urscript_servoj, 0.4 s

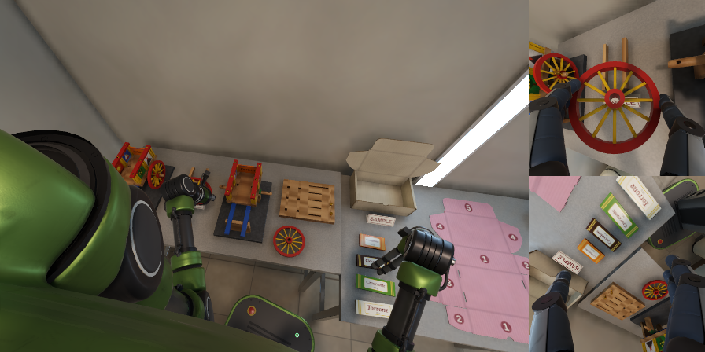R joints 1 -12 125 -13 -75 -155, 442 -239 1041, 3 7 -100, -90 43 0, 126, tips 0 -75 145, 12 74 146, -12 74 147. L joints 40 -13 109 23 -83 44, 410 464 955, 40 51 -76, 16 -86 -49, 114, tips 0 67 147, 12 -58 149, -12 -71 146. Torso joints 794. Base. Head 25 57. Camera 95 30 1786, 49 23 -84, 42 -91 0
servoj([0.0164, -0.2050, 2.1899, -0.2206, -1.3166, -2.6981]) # right
rq_move(0) # right
set_thumb([0.000, -0.075, 0.145]) # right
set_index([0.012, 0.074, 0.146]) # right
set_middle([-0.012, 0.074, 0.147]) # right
servoj([0.6927, -0.2283, 1.9025, 0.3967, -1.4473, 0.7680]) # left
rq_move(24) # left
set_thumb([0.000, 0.067, 0.147]) # left
set_index([0.012, -0.058, 0.149]) # left
set_middle([-0.012, -0.071, 0.146]) # left
set_torso([0.794])
set_base([0.000, 0.000, 0.0000])
set_head([0.4344, 1.0002])

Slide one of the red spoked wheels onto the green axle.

servoj([0.7381, -0.1211, 1.8198, 0.6443, -1.3933, 1.3278]) # left
rq_move(53) # left
set_thumb([0.000, 0.057, 0.150]) # left
set_index([0.012, -0.056, 0.150]) # left
set_middle([-0.012, -0.053, 0.150]) # left
set_base([0.000, 0.000, -0.0002])
